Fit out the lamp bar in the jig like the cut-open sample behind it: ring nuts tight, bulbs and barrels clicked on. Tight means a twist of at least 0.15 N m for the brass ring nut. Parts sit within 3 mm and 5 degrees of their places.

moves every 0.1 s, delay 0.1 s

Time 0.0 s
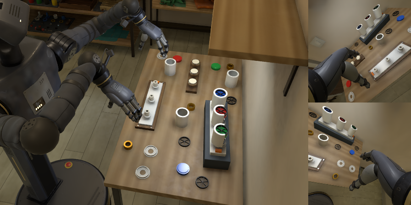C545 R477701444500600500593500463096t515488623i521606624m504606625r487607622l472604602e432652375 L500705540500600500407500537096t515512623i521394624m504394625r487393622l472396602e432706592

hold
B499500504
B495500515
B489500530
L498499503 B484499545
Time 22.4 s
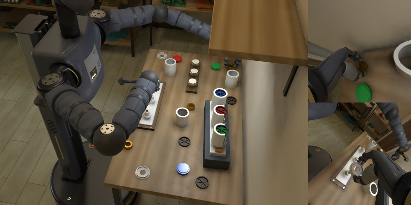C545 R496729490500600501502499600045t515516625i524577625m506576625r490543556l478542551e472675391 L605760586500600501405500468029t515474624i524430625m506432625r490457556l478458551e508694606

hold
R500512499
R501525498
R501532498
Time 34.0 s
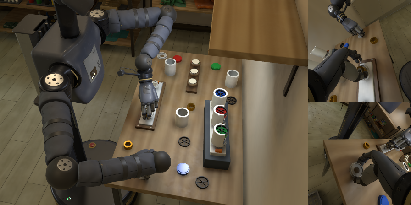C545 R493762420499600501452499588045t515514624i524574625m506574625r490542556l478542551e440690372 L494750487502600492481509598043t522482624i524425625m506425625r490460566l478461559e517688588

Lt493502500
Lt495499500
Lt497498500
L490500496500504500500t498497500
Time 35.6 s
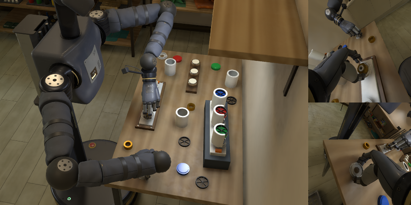C545 R493762420499600501452498588045t515514624i524574625m506574625r490543556l478542551e439691372 L495750488501600492491508599043t511483624i524425625m506425625r490460566l478461559e517683590

Lt500495499
Lt502495500
L501500501503500500500t502495500
L500500504507500501500t503497500i500501500m500501500
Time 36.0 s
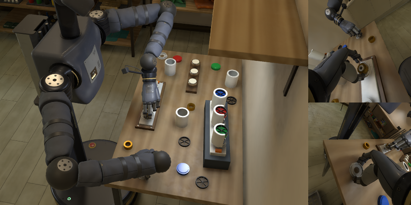C545 R493762420499600501452499588045t515514624i524574625m506574625r490543556l478542551e439691372 L496750488501600492491508599043t511482624i524425625m506425625r490460566l478461559e517684590

L500500504507500501500t504500500i500510500m500509500
Lt504496500i499502500m500502500
L501500501t503486498i499506499m500505499r500500498l501500498
Lt503475494i498508497m500508496r500500497
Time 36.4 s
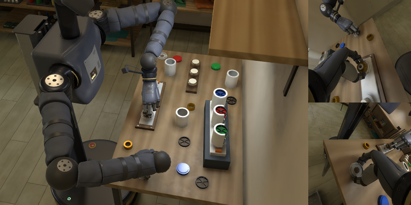C545 R493762420499600501452498588045t515514624i524574625m506574625r490543556l478542551e439691372 L495750490500600499492501600035t515479624i524429625m506429625r490460566l478461559e517680588

L500500501501508500500t502474492i499512497m500511496l501499497e500485495
L500500500501519500500t502477493m500512496r500500497
L500500500500526500500t502476493i499514497m499514496r500500497l501500498
L501500500500528500500t502476492r500500497l500500498
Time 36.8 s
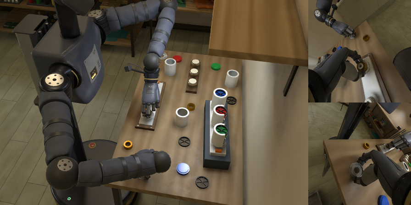C545 R493762420499600501452498588045t515514624i524574625m506574625r490543556l478542551e439690372 L495750490500600500509499600029t515474624i524429625m506429624r490460562l479460556e517675587

L501500499500529499500r500500497l500500498e503512498
L501500499500529500500e503535502
Re500502500 L500500500500531500500m501511496r500499497l500499498e504541498
L500500500500538500500t501478493i498512497m501509497l500499498
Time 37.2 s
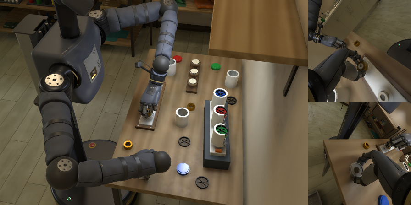C545 R493762420499600501452499588045t515514624i524574625m506574625r490543556l478542551e439691372 L496750490501600500549500587028t516473624i524429625m505431625r490460559l479460554e518678585

L500500500500540500500t501484496i498510498m501507498r500500499l500500499
L500499500500526501500t500495499i499503500m500502500r500501501l500501501
L500499500500506500500t500501500i500499500m499500500
L500499500500482500500t500502500i500498500m499498500r500500501
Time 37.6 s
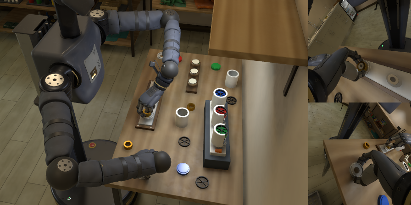C545 R493762420499600501452498588045t515514624i524574625m506574625r490543556l478542551e440691372 L496750490500600500581500558030t516475624i524429626m506430625r491460558l479460553e520688579

Re500500500 L501500500500463499500t500502500i500496500m499497500e495477521
L501500500500459500500t501502500m500497500e495468517
L500499500499464500500i500499500m500499500
L499500500499468500500e496482507
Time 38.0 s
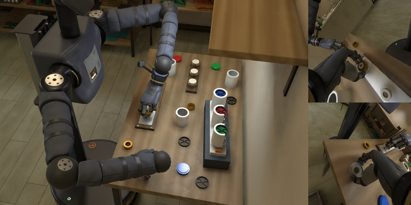C545 R493762420499600501452499588045t515514624i524574625m506574625r490543556l478542551e440690372 L496750490500600500545500589036t516477624i524425625m505427625r491460559l478460554e518681585

L499500500500468501500t500502500m501500500r500500502l500500502e498502510
L499500500500465501500t499503500m501499500e498533512
Re500503500 L500501500500462500500e497550509
L501501500500464500500t499496500i500505500m501505500r499500505l501501505e496553501
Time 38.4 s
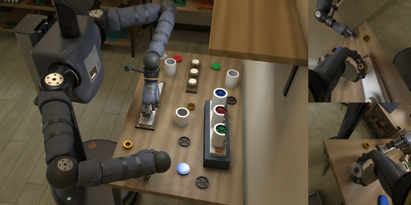C545 R493762420499600501452499588045t515514624i524574625m506574625r490543556l478542551e440690372 L495750490500600500498500600038t516480624i524426625m506427625r491460561l478460555e517682589

L502499499499477499500m501504500
L501501499i500505500m500505500
Rt502515499i500492499 Lt500501500i500501500m500505500
L500501499501504500500t501494499i499503499m500503499l500499500
